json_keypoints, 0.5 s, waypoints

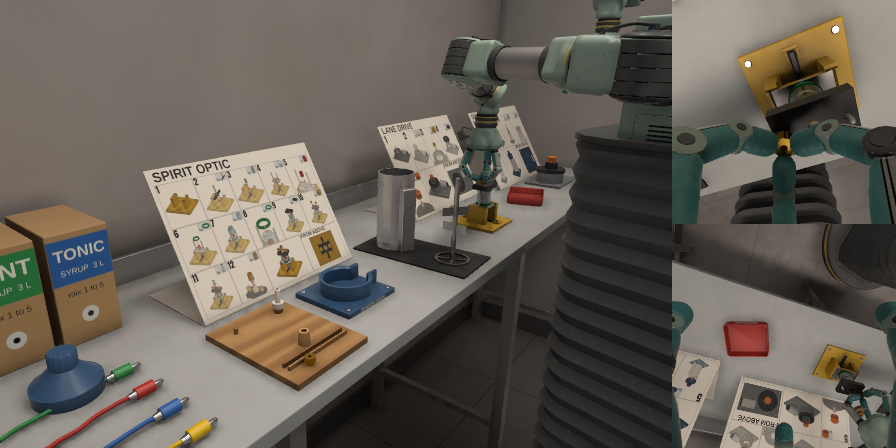R 394 -383 371, 0 0 -100, 0 100 0, 142, tips 0 -82 147, 71 41 147, -71 41 147. L 523 -60 132, 0 0 -100, 37 -93 0, 12, tips 0 14 132, 12 -7 132, -13 -7 132. Base. Camera -298 1084 458, 75 -58 -32, -61 -79 -1
{"right": {"points": [393.7, -383.1, 491.0, 393.6, -463.8, 370.7, 393.6, -301.7, 371.2], "thumb": [0.0, -81.8, 146.7], "index": [70.7, 40.8, 146.7], "middle": [-70.7, 40.8, 146.7]}, "left": {"points": [523.4, -60.2, 251.9, 529.0, -74.9, 131.8, 517.2, -45.0, 131.9], "thumb": [0.0, 13.8, 132.1], "index": [12.0, -6.8, 132.2], "middle": [-12.8, -7.2, 132.4]}, "base": [0.0, 0.0, 0.000]}

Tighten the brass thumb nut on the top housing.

{"right": {"points": [394.0, -382.9, 490.9, 393.9, -463.6, 370.7, 393.9, -301.5, 371.2]}, "left": {"points": [522.8, -59.9, 250.0, 515.2, -65.9, 130.0, 530.4, -53.0, 130.0], "thumb": [0.0, 9.8, 130.0], "index": [6.4, -3.9, 128.7], "middle": [-6.0, -3.3, 128.4]}}
